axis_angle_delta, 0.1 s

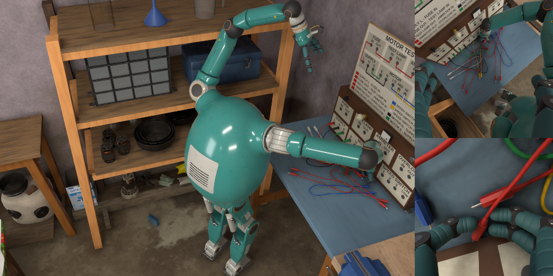R 466 -500 1, 19 -9 -98, 70 71 7, 13, tips 0 -16 129, 12 15 130, -12 13 131. L 284 -174 612, 26 -46 -85, -93 -34 -11, 126, tips 0 75 145, 12 -74 147, -12 -74 147. Base. Camera -974 -814 1350, 53 54 -66, 71 -70 0

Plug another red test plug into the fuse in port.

right position: 0.0 0.0 -0.1; rotation: -0.77 0.51 0.37 0.1; gripper: 0.6; thumb: 0.0 0.3 0.0; index: 0.0 -0.4 0.1; middle: 0.0 -0.5 0.0
left position: 0.0 0.0 0.0
base: 0.0 0.0 0.0
